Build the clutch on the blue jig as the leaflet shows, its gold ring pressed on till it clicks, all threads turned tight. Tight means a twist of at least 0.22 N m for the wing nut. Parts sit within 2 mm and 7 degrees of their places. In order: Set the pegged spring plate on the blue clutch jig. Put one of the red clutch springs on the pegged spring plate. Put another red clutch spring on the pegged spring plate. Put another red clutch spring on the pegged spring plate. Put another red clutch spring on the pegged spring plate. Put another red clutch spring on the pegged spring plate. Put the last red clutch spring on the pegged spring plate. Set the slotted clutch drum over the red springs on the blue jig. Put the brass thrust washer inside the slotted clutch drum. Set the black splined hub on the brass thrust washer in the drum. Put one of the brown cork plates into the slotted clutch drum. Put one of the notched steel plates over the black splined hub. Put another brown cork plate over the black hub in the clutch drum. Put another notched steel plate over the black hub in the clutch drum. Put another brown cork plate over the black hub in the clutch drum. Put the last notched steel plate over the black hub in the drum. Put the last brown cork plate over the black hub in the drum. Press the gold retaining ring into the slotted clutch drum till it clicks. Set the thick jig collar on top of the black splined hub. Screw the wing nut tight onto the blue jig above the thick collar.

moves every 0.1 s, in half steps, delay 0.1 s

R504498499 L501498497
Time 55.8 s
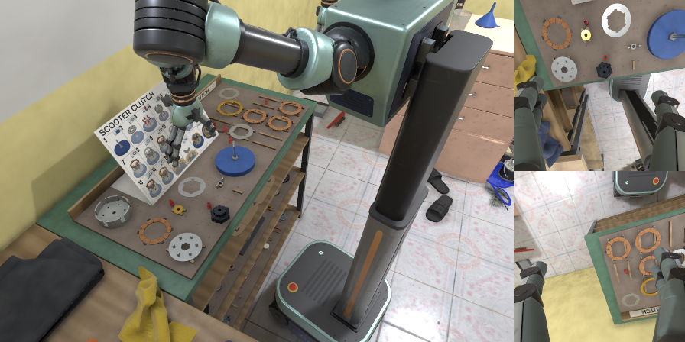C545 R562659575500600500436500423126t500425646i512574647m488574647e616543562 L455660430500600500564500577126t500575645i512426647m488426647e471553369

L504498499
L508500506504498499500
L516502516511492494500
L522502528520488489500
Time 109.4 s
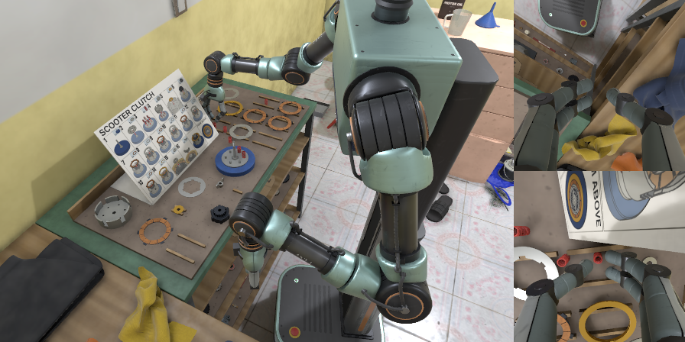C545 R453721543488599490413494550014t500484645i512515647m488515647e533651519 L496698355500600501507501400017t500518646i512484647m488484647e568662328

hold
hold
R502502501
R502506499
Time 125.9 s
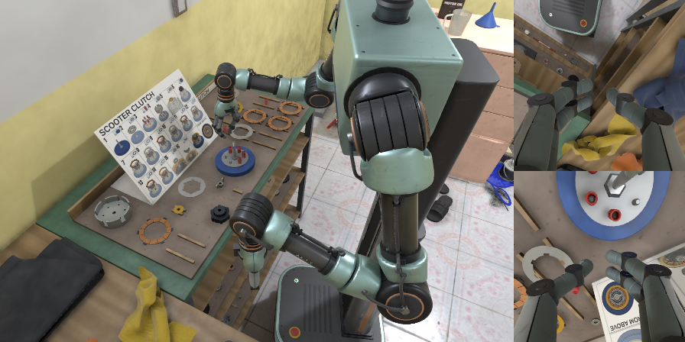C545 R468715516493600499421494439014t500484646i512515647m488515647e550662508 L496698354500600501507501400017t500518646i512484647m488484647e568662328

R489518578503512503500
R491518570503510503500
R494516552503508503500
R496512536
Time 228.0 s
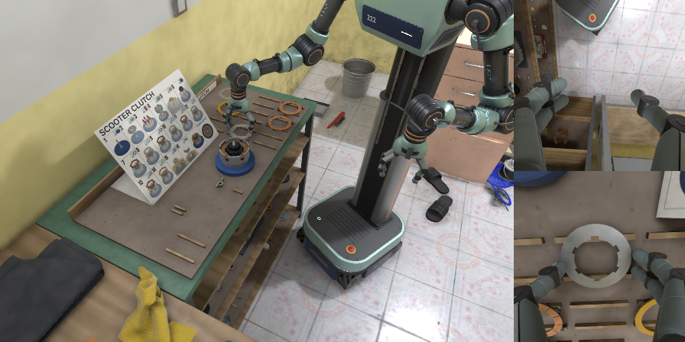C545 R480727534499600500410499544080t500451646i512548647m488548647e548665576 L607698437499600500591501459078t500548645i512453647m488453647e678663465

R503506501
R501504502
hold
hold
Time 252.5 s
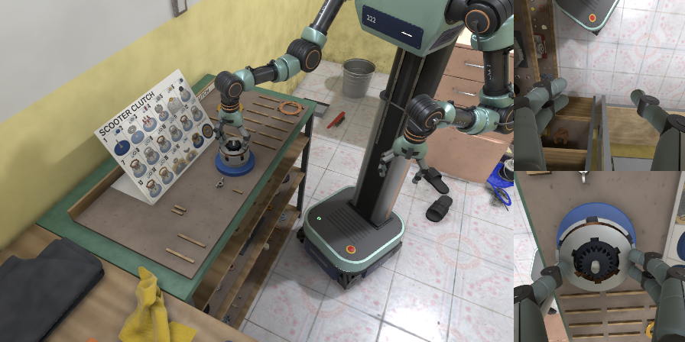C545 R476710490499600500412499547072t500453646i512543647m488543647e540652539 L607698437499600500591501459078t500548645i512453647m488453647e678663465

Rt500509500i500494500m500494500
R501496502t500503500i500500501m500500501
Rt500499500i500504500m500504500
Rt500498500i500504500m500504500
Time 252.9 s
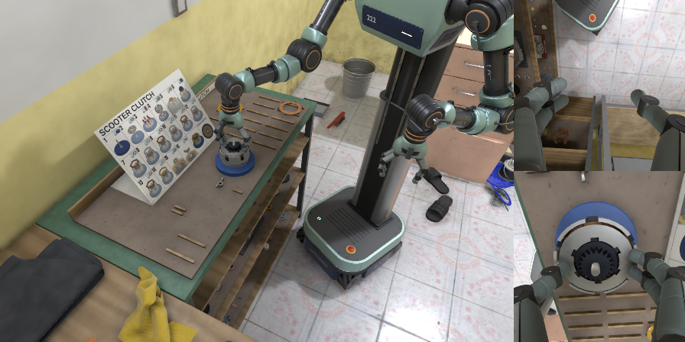C545 R476711490499600500412499547073t500454646i512543647m488543647e540652539 L607698437499600500591501459078t500548645i512453647m488453647e678663465

hold
Ri500504500m500503500
R499496503i500502500
R501492502
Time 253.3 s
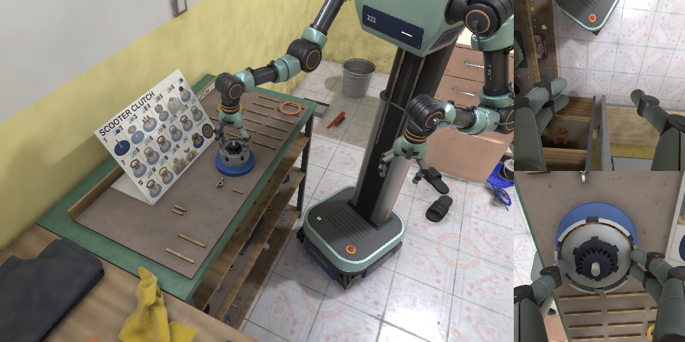C545 R476711490499600500412499547078t500452646i512547647m488547647e540652539 L607698437499600500591501459078t500548645i512453647m488453647e678663465

R503488505i500499500
R512488518500498500500
R522490533t500497500i500502500m500502500
R533494550
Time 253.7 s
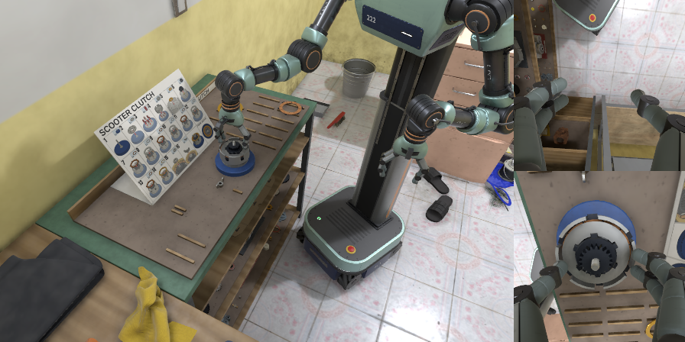C545 R477709492499600500411499546078t500452646i512547647m488547647e541653540 L607698437499600500591501459078t500548645i512453647m488453647e678663465

R540500563
R546506572
R552508578
R554512584
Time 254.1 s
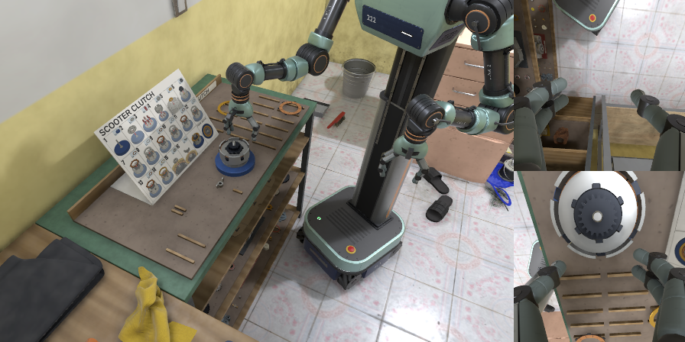C545 R487709506499600500411499546082t500449646i512549647m488549647e553664554 L607698437499600500591501459078t500548645i512453647m488453647e678663465

R556514587
R559516591
R560516590
R560518590501498497500
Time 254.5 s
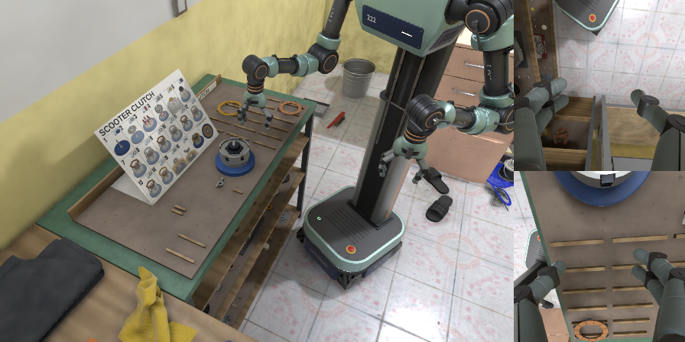C545 R499712525499600500411499546083t500449646i512549647m488549647e565669573 L607698437499600500591501459078t500548645i512453647m488453647e678663465

R561520591
R559520591
R556518587500500500500
R559520588
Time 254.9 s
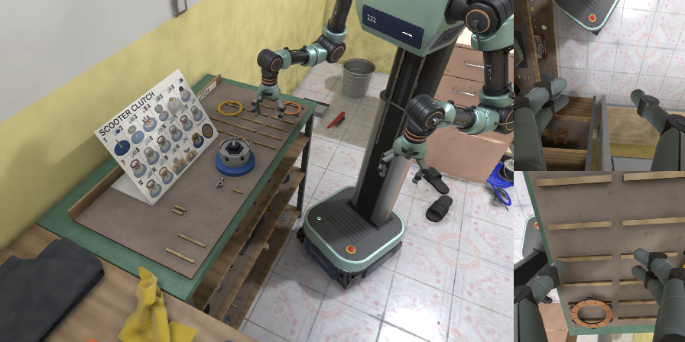C545 R512717545499600500411499545083t500449646i512549647m488549647e575667598 L607698437499600500591501459078t500548645i512453647m488453647e678663465

R557518585
R555518581500498500500
R551518576
R546516568
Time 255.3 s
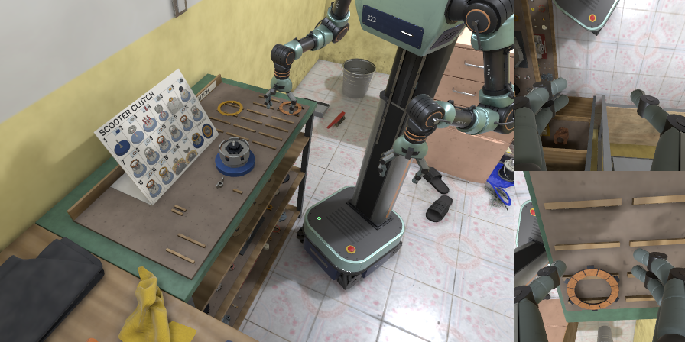C545 R525721562499600500410499544083t500449646i512549647m488549647e580654623 L607698438499600500591501459078t500548645i512453647m488453647e678663465

R538512556
R528510541
R519506528
R509502513
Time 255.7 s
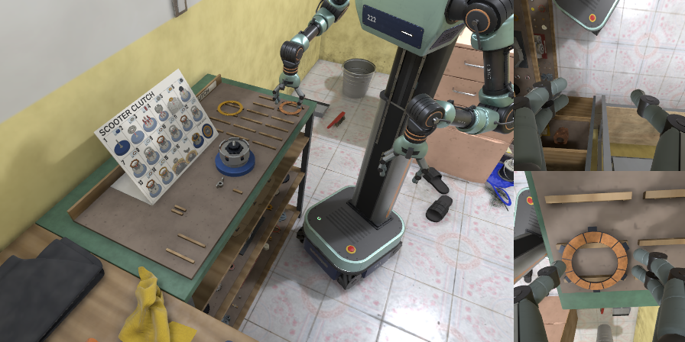C545 R532724574499600500410499544083t500449646i512549647m488549647e579643634 L607698438499600500591501459078t500548645i512453647m488453647e678663465

hold
hold
hold
hold
R502500499
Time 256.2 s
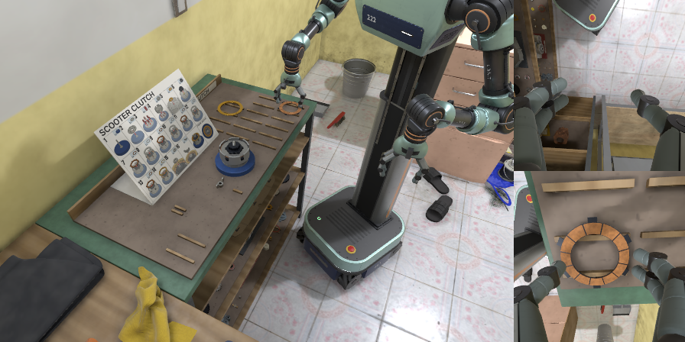C545 R533724575499600500410499544083t500449646i512549647m488549647e579642635 L607698438499600500591501459078t500548645i512453647m488453647e678663465

R501500497
hold
hold
hold
R503502501
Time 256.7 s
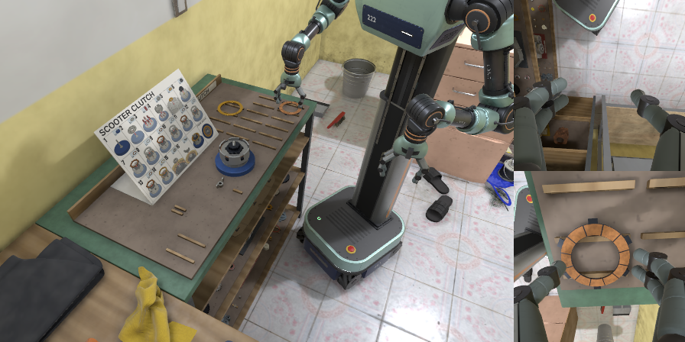C545 R533724574499600500410499544083t500449646i512549647m488549647e579643634 L607698438499600500591501459078t500548645i512453647m488453647e678663465

R504508502
R504510502
R506508501500502500500
R503508501
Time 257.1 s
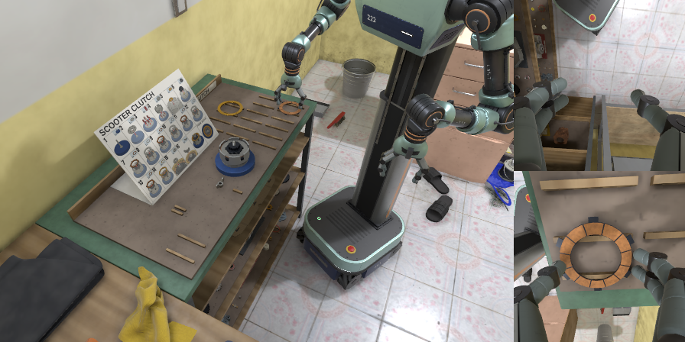C545 R533726575499600500411499545083t500449646i512549647m488549647e581644633 L607698438499600500591501459078t500548645i512453647m488453647e678663465

R501508502
R500506500
R500506500
hold
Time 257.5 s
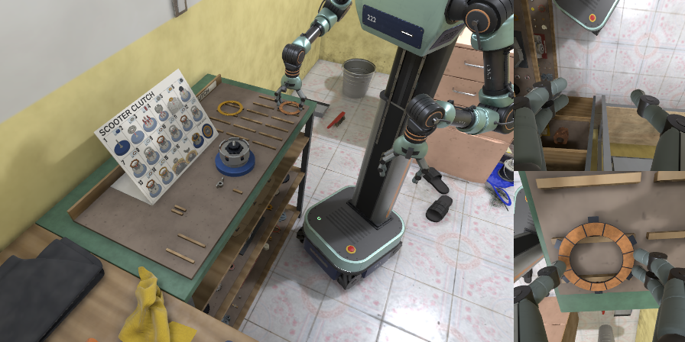C545 R533728575499600500411499545083t500449646i512549647m488549647e582645632 L607698438499600500591501459078t500548645i512453647m488453647e678663465

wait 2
Rt500506500i500497500m500496500
Ri500496500
Rm500496500
Rt500499500i500496500m500495500
Ri500495500
Rm500495500
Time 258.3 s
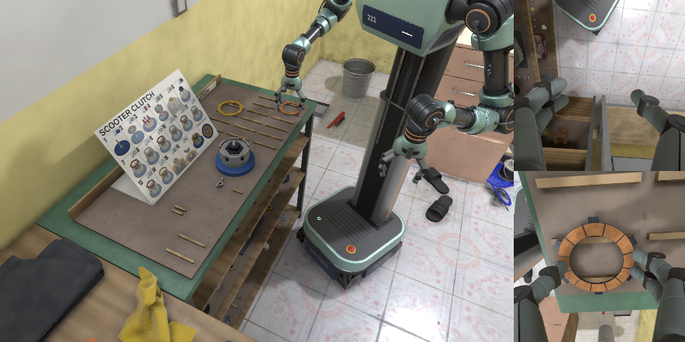C545 R533728575499600500411499545077t500451645i512545647m488544647e582645632 L607698438499600500591501459078t500548645i512453647m488453647e678663465

Ri500495500m500495500
Ri500495500m500495500
Ri500495500m500499500
Rt500503500i500499500m500499500
Rt500508500i500496500m500496500
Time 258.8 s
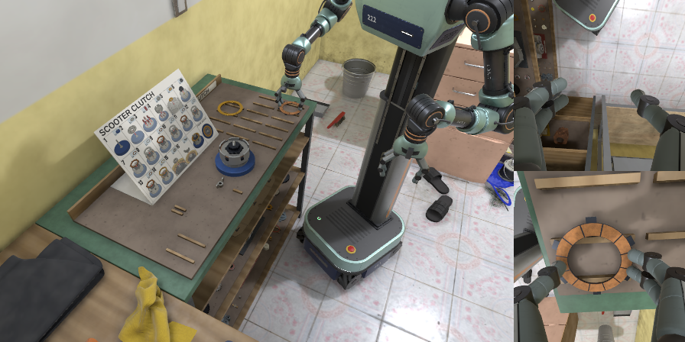C545 R533728575499600500411499545075t500450645i512542647m488542647e582645632 L607698438499600500591501459078t500548645i512453647m488453647e678663465

Rt500513500i500493500m500493500
Rt500514499i500491499m500491499
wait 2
R503496501
R501488497
R490472485
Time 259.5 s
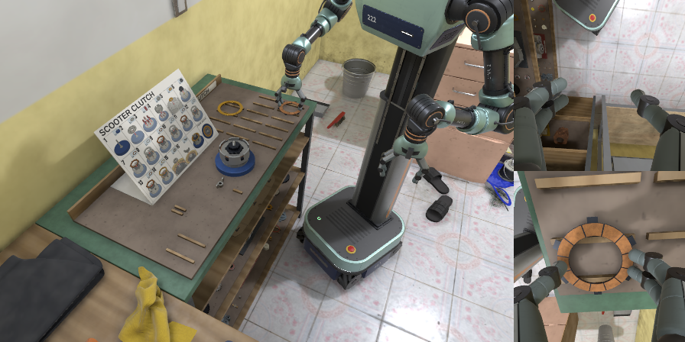C545 R533727575499600500411499545075t500451645i512543647m488543647e582645633 L607698438499600500591501459078t500548645i512453647m488453647e678663465

R479460468
R469458451
R461458439
R455460429
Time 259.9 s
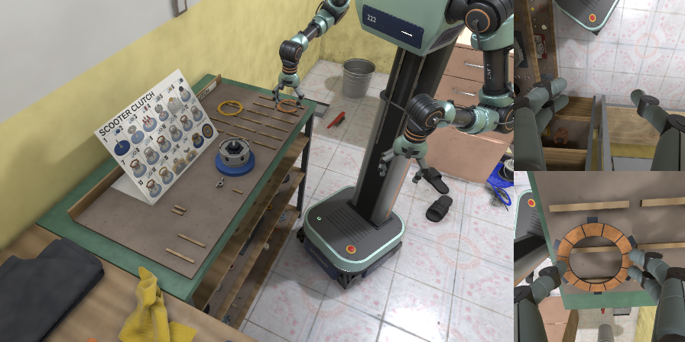C545 R528720567499600500411499545075t500451645i512543647m488543647e578652625 L607697438499600500591501459078t500548645i512453647m488453647e678663465

R449462421
R448464419
R445468419
R442470414
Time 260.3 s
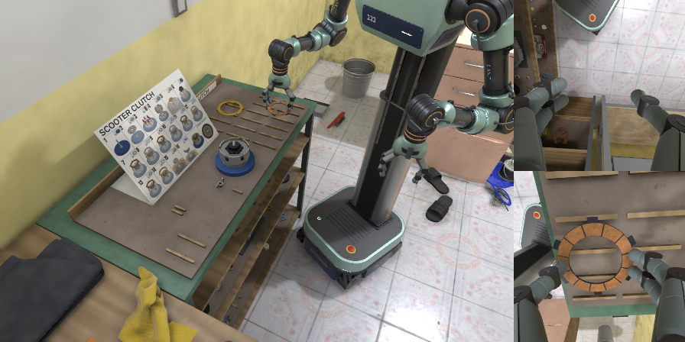C545 R516712550499600500411499545075t500451645i512543647m488543647e573666600 L607698437499600500591501459078t500548645i512453647m488453647e678663465

R445472414
R445474414
R446478416
R444478413
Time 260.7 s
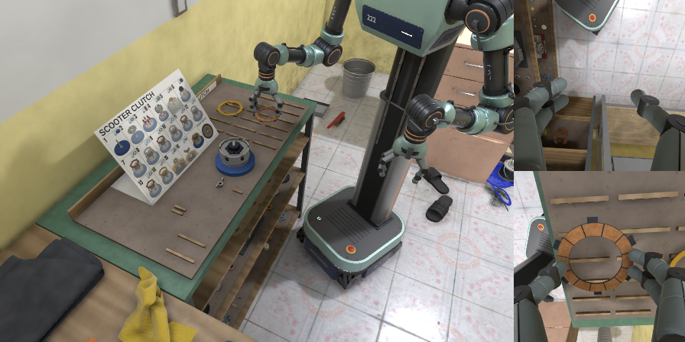C545 R503706530500600500411500545075t500451645i512543647m488543647e564669573 L607698437499600500591501459078t500548645i512453647m488453647e678663465

R443480415
R443484415
R444486417498498501500
R448488419
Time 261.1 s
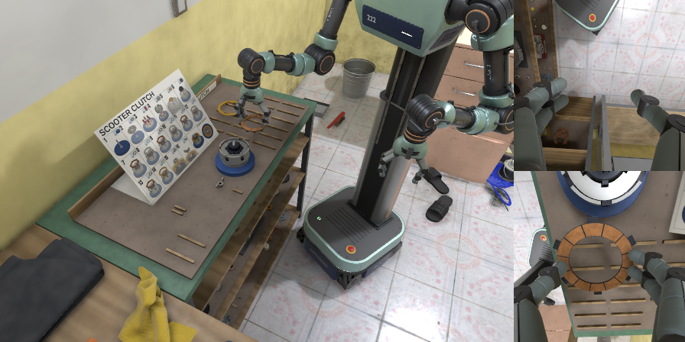C545 R490703511500600501411500545075t500451645i512543647m488543647e552663553 L607698437499600500591501459078t500548645i512453647m488453647e678663465

R449490424
R456494435
R464498447
R474500462
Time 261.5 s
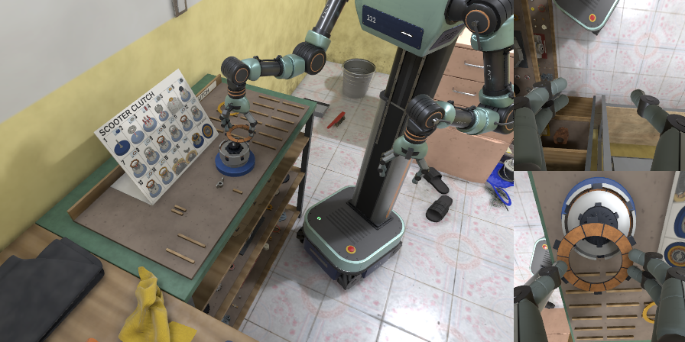C545 R480701495500600500410500544075t500451645i512543647m488543647e542654541 L607698437499600500591501459078t500548645i512453647m488453647e678663465

R482498473
R492498488
hold
hold
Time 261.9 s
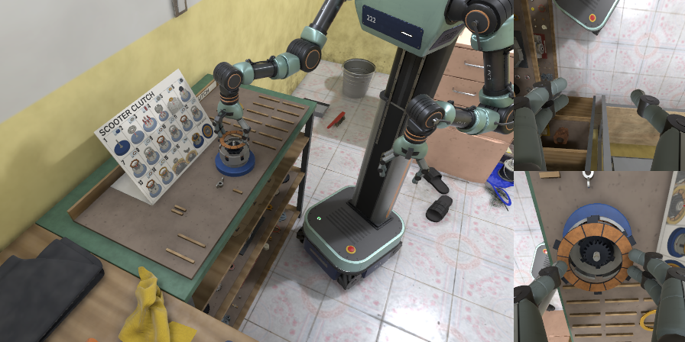C545 R476702490500600500410500544075t500451645i512543647m488543647e539651539 L607698437499600500591501459078t500548645i512453647m488453647e678663465

hold
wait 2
R502498503
hold
hold
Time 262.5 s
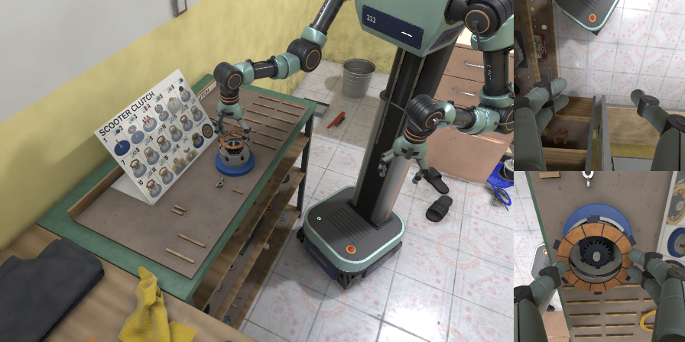C545 R476702490499600500410500544075t500451645i512543647m488543647e540651539 L607698437499600500591501459078t500548645i512453647m488453647e678663465

hold
R499500503
R498504504
R499518503
R502532503
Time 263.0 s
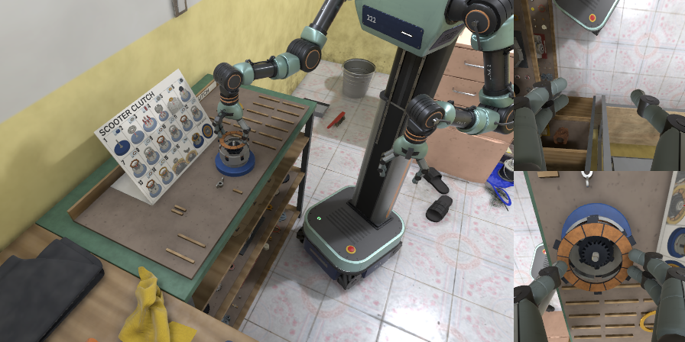C545 R476704491499600500410499544075t500451645i512543647m488543647e539651539 L607698437499600500591501459078t500548645i512453647m488453647e678663465

R502534503
R501526502
R501516502
R501508502i500491499m500491499
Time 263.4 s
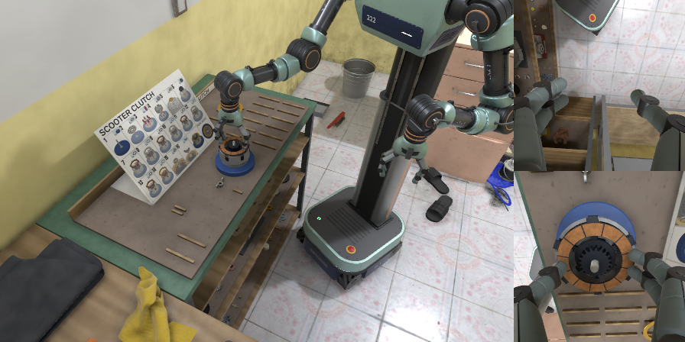C545 R476710491500600500410500544075t500451645i512543647m488543647e539651539 L607698437499600500591501459078t500548645i512453647m488453647e678663465

Rt500510500i500494500m500494500
Rt500504500i500501500m500501500
Rt500499500i500505500m500505500
Ri500505500m500505500
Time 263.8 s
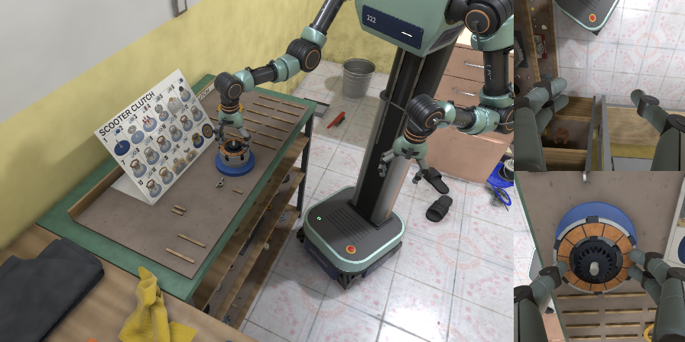C545 R476710491499600500410500544076t500452645i512545647m488545647e539651539 L607698437499600500591501459078t500548645i512453647m488453647e678663465

hold
hold
hold
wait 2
R502492503
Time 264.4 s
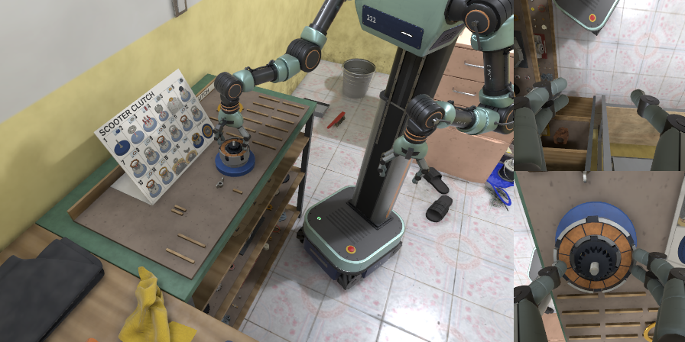C545 R476710491499600500410500544081t500450645i512548647m488548647e539651539 L607698437499600500591501459078t500548645i512453647m488453647e678663465

R502486506
R498486523
R495490547t500496500i500504500m500504500
R492496570t500494500i500506500m500506500
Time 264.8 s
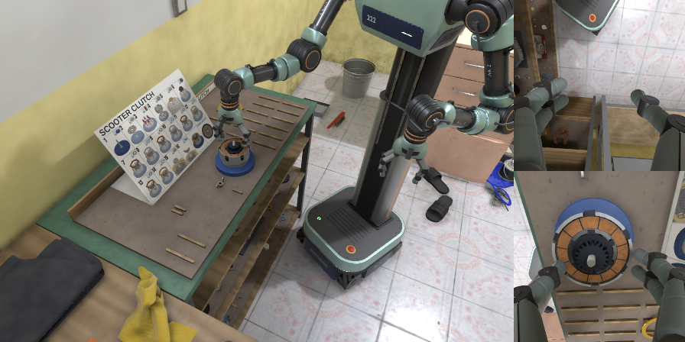C545 R475708495499600500410499544082t500450645i512549647m488549647e540654543 L607698437499600500591501459078t500548645i512453647m488453647e678663465

R491500583
R490506596
R488512604
R487516605
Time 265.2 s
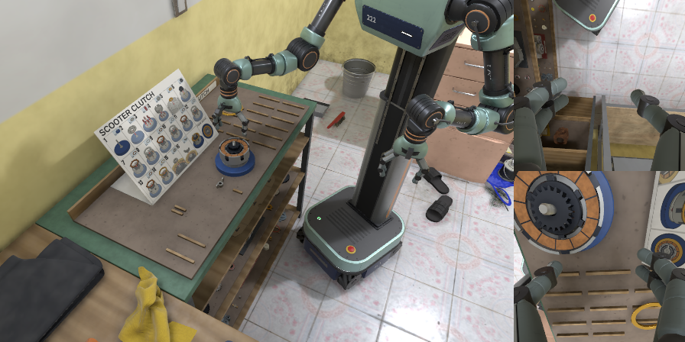C545 R473710515499600500410499544092t500445645i512554647m488554647e540659559 L607698437499600500591501459078t500548645i512453647m488453647e678663465

R488518607
R489520606
R488520604
R487522603
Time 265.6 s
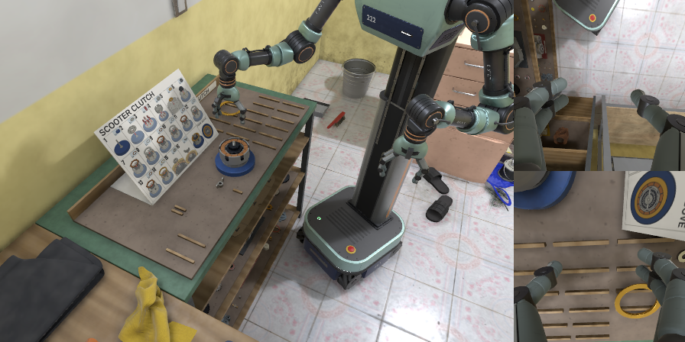C545 R470714538499600500410500544092t500445645i512554647m488554647e539660579 L607698438499600500591501459078t500548645i512453647m488453647e678663465

R489524606
R490524600
R489524599
R490522589
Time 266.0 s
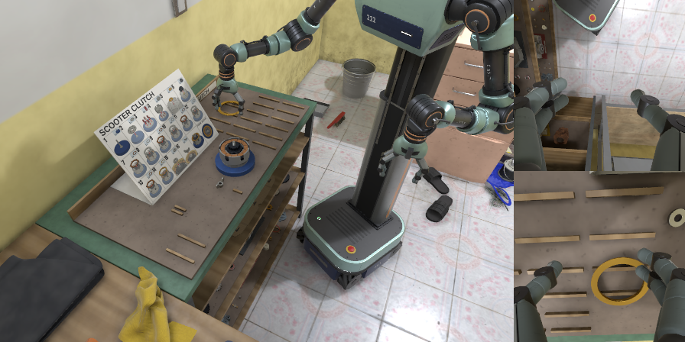C545 R468719558500600500410500544092t500445645i512554647m488554647e539658593 L607698438499600500591501459078t500548645i512453647m488453647e678663465

R491518573
R495512557
R500508539
R501504519501500502500
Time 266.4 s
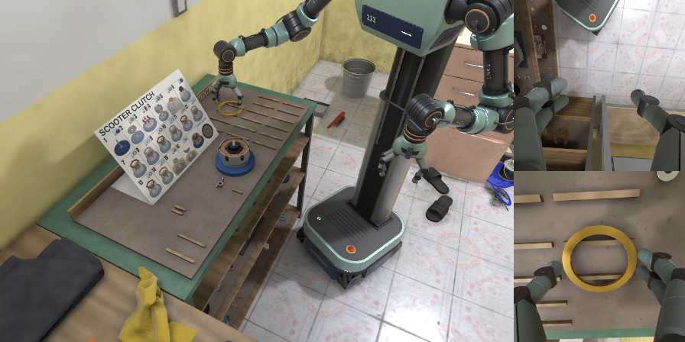C545 R466723573500600500410500544092t500445645i512554647m488554647e538653606 L607698438499600500591501459078t500548645i512453647m488453647e678663465

hold
hold
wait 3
R503496498
hold
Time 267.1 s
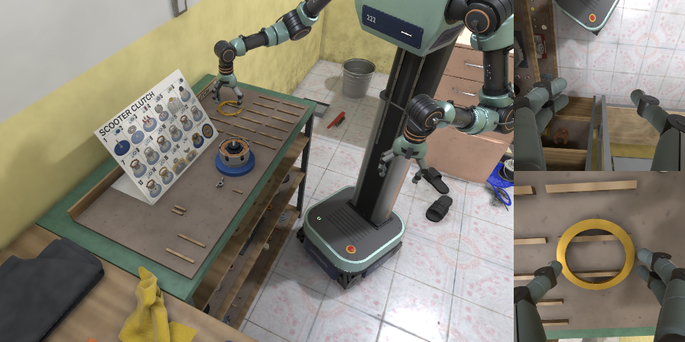C545 R466724574499600500410499544092t500445645i512554647m488554647e539653606 L607698438499600500591501459078t500548645i512453647m488453647e678663465

hold
hold
R504502502
R505508504
R505510504
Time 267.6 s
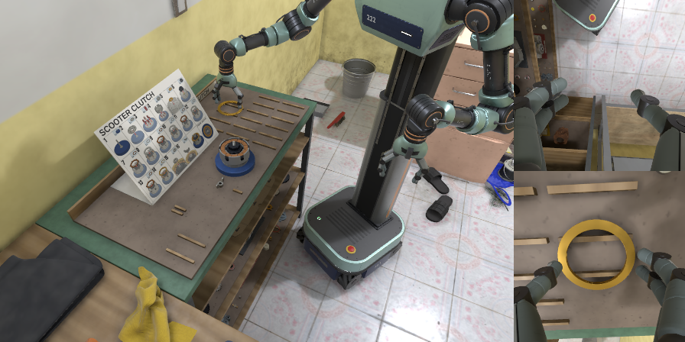C545 R467724574499600500410499544092t500445645i512554647m488554647e539653606 L607698438499600500591501459078t500548645i512453647m488453647e678663465

R505508504
R504508502
R503508501
R501504502
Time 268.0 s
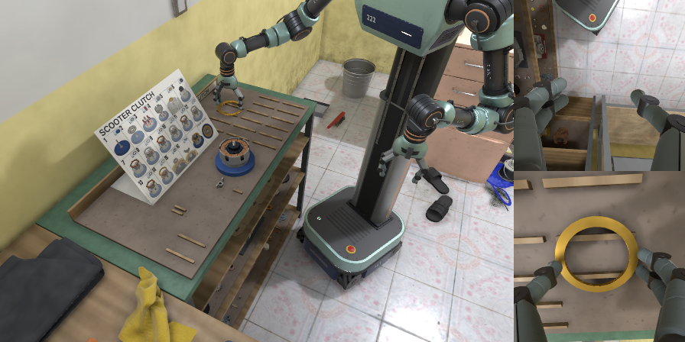C545 R467727575499600500410499544092t500445645i512554647m488554647e539653605 L607698438499600500591501459078t500548645i512453647m488453647e678663465

R501502502
hold
R502500499
Rt500509501i500497500m500497500
Ri500496500m500496500
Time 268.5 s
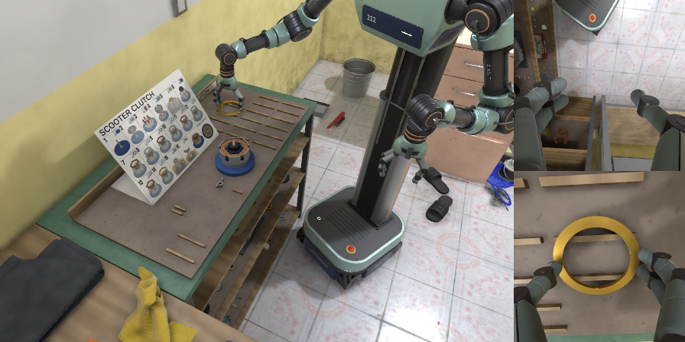C545 R467727575499600500410499544091t500445645i512554647m488554647e539654605 L607698438499600500591501459078t500548645i512453647m488453647e678663465

Rt500508500
Rt500499500i500495500m500495500
Ri500499500m500499500
Rt500504500i500496500m500496500
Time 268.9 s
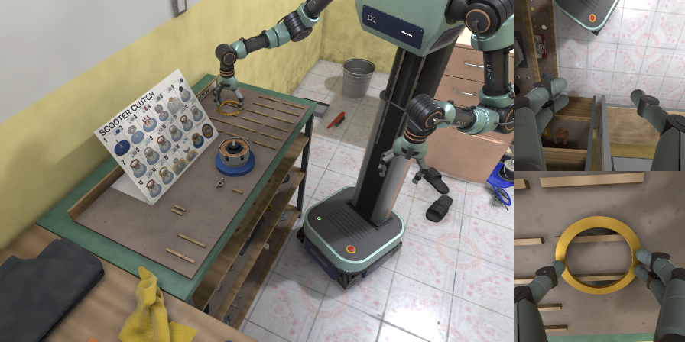C545 R467727575499600500410499544087t500448646i512552647m488551647e539654605 L607698437499600500591501459078t500548645i512453647m488453647e678663465

Rt500512500i500492500m500492500
Rt500515500i500489500m500489500
Rt500515500
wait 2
R503494501
R503486498
R504472485
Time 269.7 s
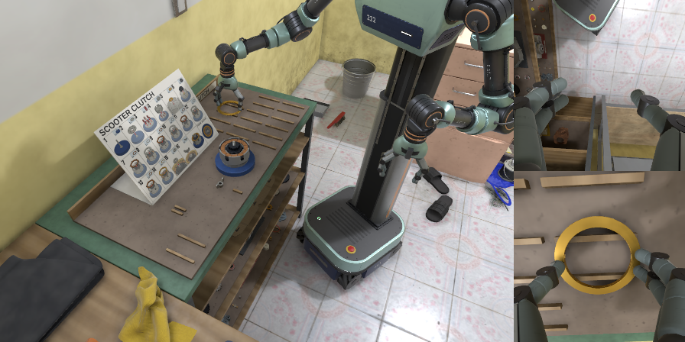C545 R467726574499600500410499544086t500448646i512551647m488551647e539653605 L607698438500600500591501459078t500548645i512453647m488453647e678663465

R507460467
R509452448
R510452436
R511456423
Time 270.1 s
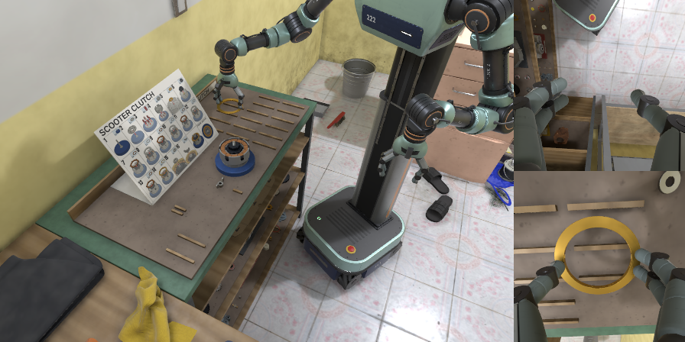C545 R468718564499600500410499544086t500448646i512551647m488551647e539655602 L607698438500600500591501459078t500548645i512453647m488453647e678663465

R511458413
R512460407
R513460402
R515462396
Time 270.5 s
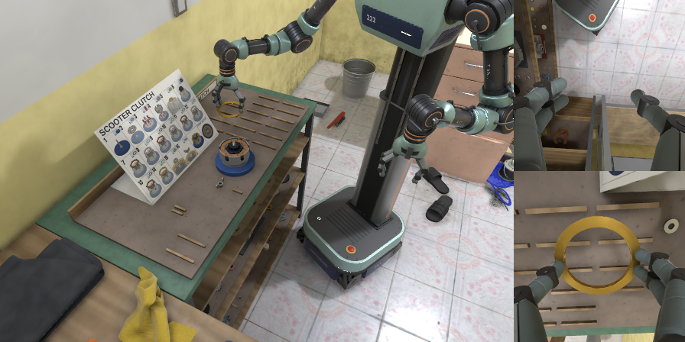C545 R470710547499600500410499544086t500448646i512551647m488551647e539658590 L607698438500600500591501459078t500548645i512453647m488453647e678663465

R515466396
R516472398
R516474398
R514478399
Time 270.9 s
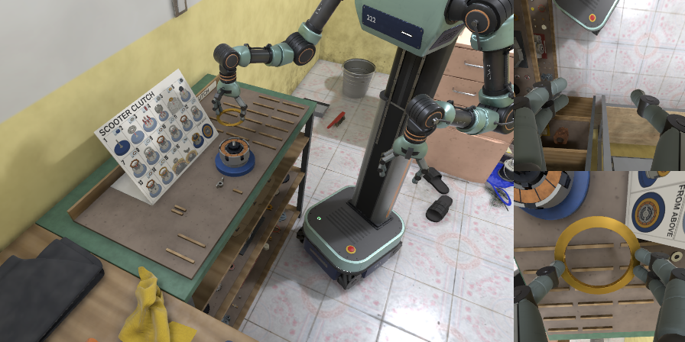C545 R473703521499600500410499544086t500448646i512551647m488551647e539660564 L607698437500600500591501459078t500548645i512453647m488453647e678663465

R515482403
R513486412
R511490420
R511494430
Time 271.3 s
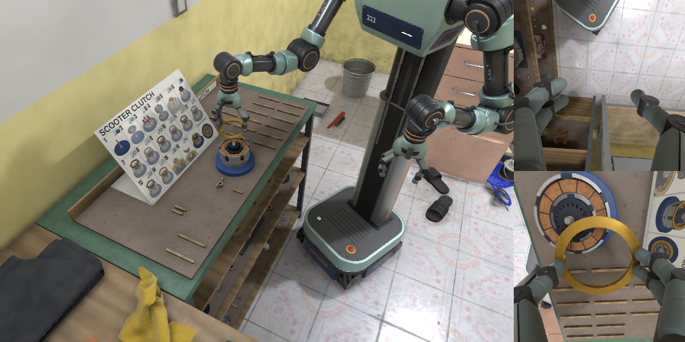C545 R475701503499600501410499544086t500448646i512551647m488551647e540657550 L607698437499600500591501459078t500548645i512453647m488453647e678663465

R509498441
R506500459
R505500475
R502498489
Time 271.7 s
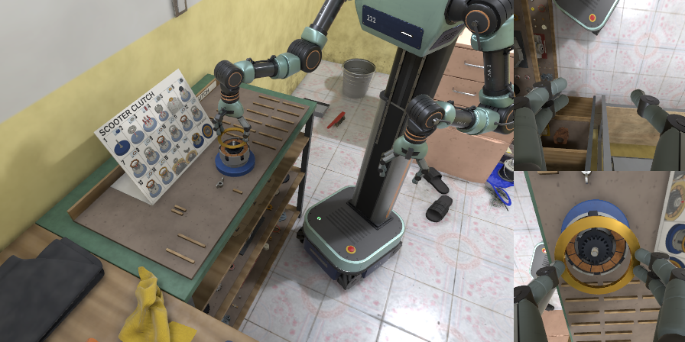C545 R476701491499600501410499544086t500448646i512551647m488551647e540651539 L607698437499600500591501459078t500548645i512453647m488453647e678663465

hold
hold
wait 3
R501498504
hold
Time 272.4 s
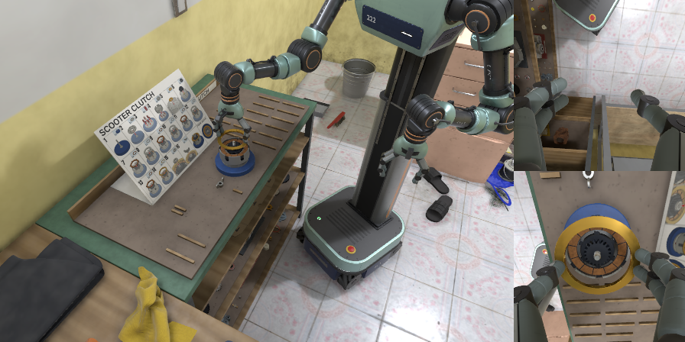C545 R476701490499600500410499544086t500448646i512551647m488551647e540651539 L607698437499600500591501459078t500548645i512453647m488453647e678663465

hold
hold
R504500502
R504504502
R503518501
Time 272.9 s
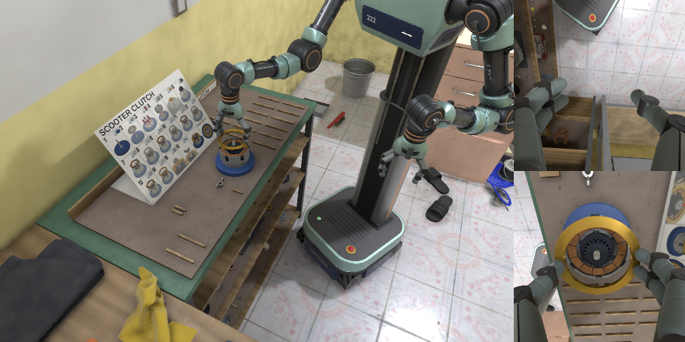C545 R476702491499600500410499544086t500448646i512551647m488551647e540652539 L607698437499600500591501459078t500548645i512453647m488453647e678663465

R501530502
R502530503
R501524502
R501514502
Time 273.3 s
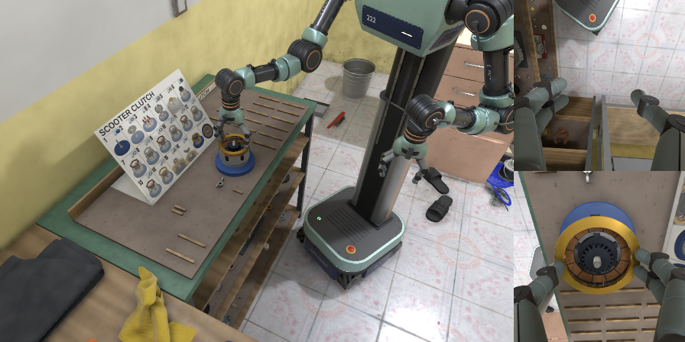C545 R477709490499600501410499544086t500448646i512551647m488551647e540652539 L607698437499600500591501459078t500548645i512453647m488453647e678663465

R501506502
hold
hold
hold
